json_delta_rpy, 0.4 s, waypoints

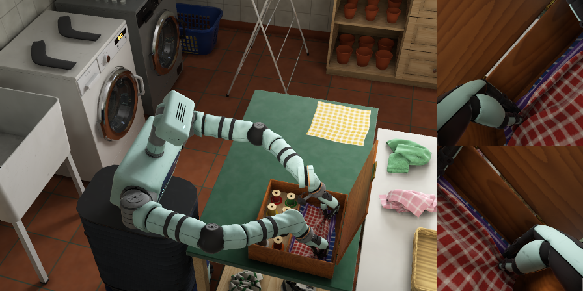R 745 -112 30, 2 1 -100, 100 -1 2, 0, tips 12 33 105, 17 42 105, 5 40 106. L 755 62 38, 2 0 -100, -100 0 -2, 0, tips 14 -32 106, 18 -42 106, 5 -41 106. Base. Camera 780 -1151 1550, -25 68 -69, 95 30 -5

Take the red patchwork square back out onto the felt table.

{"right": {"position": {"x": -30.9, "y": 1.0, "z": 145.4}, "rotation": {"roll": -0.4, "pitch": -4.5, "yaw": 0.0}, "thumb": {"thumb_x": 2.6, "thumb_y": 23.2, "thumb_z": -9.6}, "index": {"index_x": -0.5, "index_y": -14.3, "index_z": -6.9}, "middle": {"middle_x": -0.5, "middle_y": -8.4, "middle_z": -4.8}}, "left": {"position": {"x": -38.5, "y": 1.7, "z": 138.4}, "rotation": {"roll": 0.5, "pitch": -4.5, "yaw": -0.1}, "thumb": {"thumb_x": 1.5, "thumb_y": -23.8, "thumb_z": -9.7}, "index": {"index_x": -2.5, "index_y": 14.8, "index_z": -7.0}, "middle": {"middle_x": -0.8, "middle_y": 8.4, "middle_z": -4.7}}}
